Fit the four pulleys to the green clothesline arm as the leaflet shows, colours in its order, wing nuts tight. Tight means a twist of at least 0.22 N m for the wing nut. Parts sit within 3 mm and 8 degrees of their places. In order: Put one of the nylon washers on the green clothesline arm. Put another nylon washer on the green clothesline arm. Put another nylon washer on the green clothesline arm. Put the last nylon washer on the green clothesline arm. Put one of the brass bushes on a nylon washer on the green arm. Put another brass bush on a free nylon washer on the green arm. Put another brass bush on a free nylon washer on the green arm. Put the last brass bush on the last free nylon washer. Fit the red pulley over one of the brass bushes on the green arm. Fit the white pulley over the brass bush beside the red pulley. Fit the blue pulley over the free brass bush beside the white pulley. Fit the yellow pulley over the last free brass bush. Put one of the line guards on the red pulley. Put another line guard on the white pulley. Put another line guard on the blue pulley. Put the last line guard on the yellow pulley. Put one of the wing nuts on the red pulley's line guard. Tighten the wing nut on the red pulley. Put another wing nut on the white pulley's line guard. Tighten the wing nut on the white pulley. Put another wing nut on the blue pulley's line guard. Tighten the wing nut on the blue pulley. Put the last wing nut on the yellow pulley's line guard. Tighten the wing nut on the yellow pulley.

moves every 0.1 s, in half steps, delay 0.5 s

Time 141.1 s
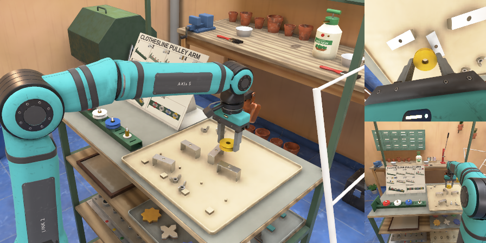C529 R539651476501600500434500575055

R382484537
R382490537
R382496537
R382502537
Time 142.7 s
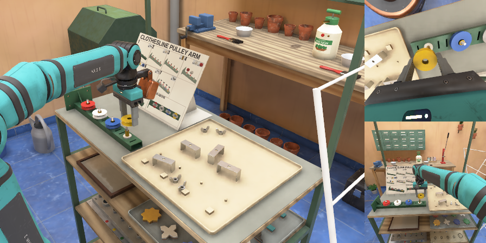C529 R459649501501600500434500575055

hold
hold
R501498499
hold
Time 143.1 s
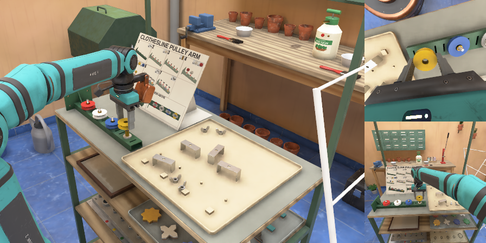C529 R458651502500600500434500575055

hold
R500498497
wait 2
R500500497
R500504497
R499508499
R499508499
R499510499
R500510497
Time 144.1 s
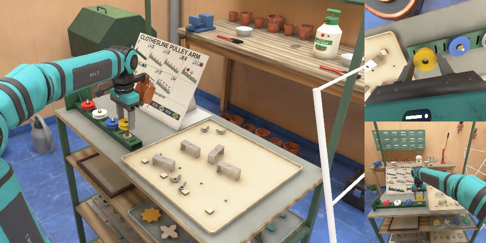C529 R459652502500600500434500575055

R500510497
R499510499
R499510499
R499510499
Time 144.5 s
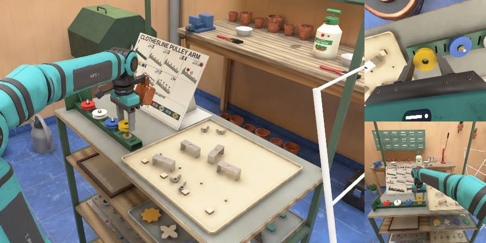C529 R459654502500600500434500575055

R500510497
R500510497
R499510499
R499510499
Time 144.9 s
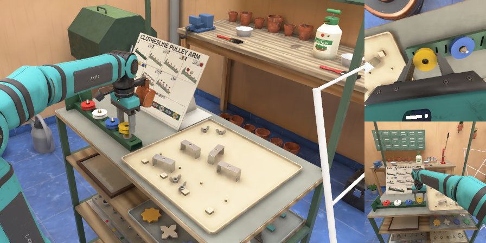C529 R459656502500600500434500575055

R499510499
R500510497
R500510497
R499510499
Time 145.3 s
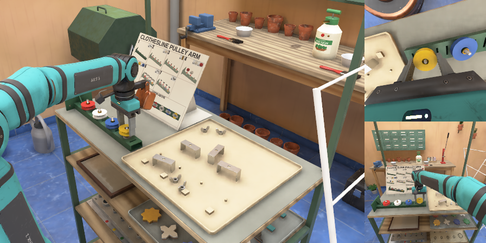C529 R459658501500600500434500575055

R499506499
R499502499
hold
hold
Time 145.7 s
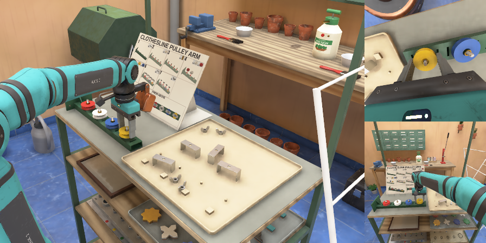C529 R459660501500600500434500575055

R500500497500500500514
R500500497500500500509
hold
hold
R507492504500500500521
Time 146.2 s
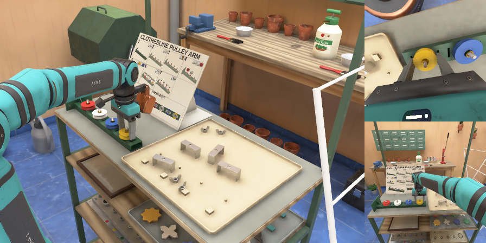C529 R459662502500600500434500575055

R519482512
R545470516500498500500
R573458517
R599458506501496499500
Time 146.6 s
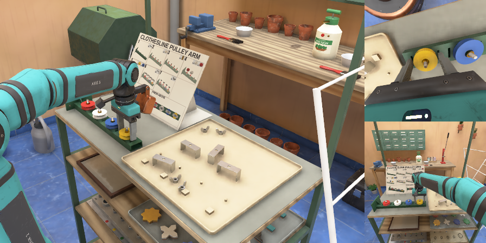C529 R459662501500600500434500575064

R611470487500496500500
R613482462500496500500
R611494447499496499500
R611498440500496497500
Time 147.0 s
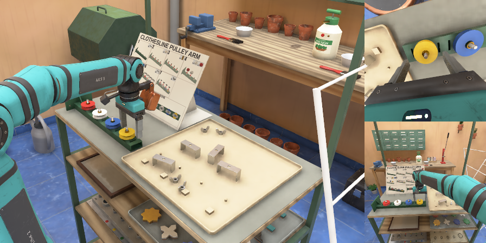C529 R464658504500600500433500574085

R610500439500496497500
R605500440500496497500
R597502443
R580502453499496499500
